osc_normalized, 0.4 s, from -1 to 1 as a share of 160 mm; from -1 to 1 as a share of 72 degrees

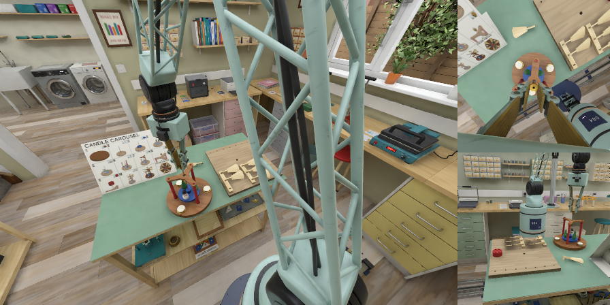R 599 162 266, 0 0 -100, -65 -76 0, 21. Base. Camera 56 174 758, 69 -32 -65, -42 -91 0

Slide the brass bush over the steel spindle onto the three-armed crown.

[-0.002, -0.001, -0.215, 0.000, 0.000, 0.000, 0.86, 0.000, 0.000, 0.000]
